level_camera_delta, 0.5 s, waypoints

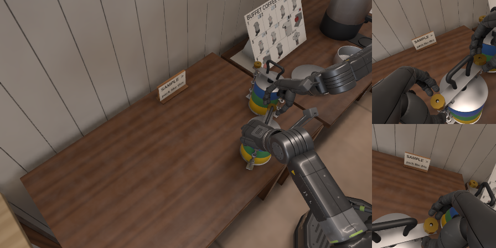R 282 695 576, -29 94 -17, -49 0 87, 39, tips 15 21 124, 24 74 126, 6 75 125, -10 40 61, -22 40 55. L 217 694 445, 25 94 23, 68 -1 -73, 39, tips 15 -20 124, 24 -74 125, 6 -74 126, -10 -41 62, -21 -40 56. Base. Camera 883, -1 81 59, 100 1 0

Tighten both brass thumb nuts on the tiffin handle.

R498499502499409499501t500500500i500500500m500498500r500500504l500500504 L500500500500405500501t500500500i500500500m500500499r500500504l500500502 B500500500
